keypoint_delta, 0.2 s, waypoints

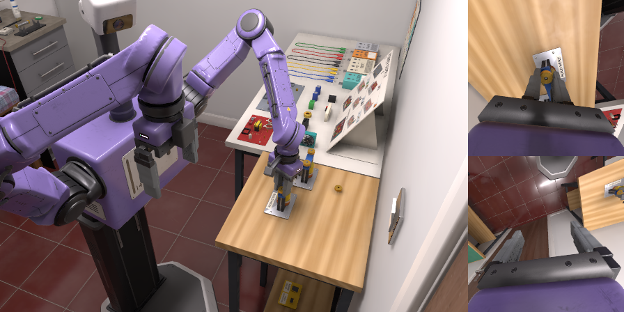R -109 450 499, 0 100 0, 52 0 86, 94. L 145 835 848, 0 100 0, -67 0 74, 23. Base. Camera 941, 0 64 77, 100 0 0

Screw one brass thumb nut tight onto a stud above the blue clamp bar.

R501500500 L500501500512500496488500504 B500500500
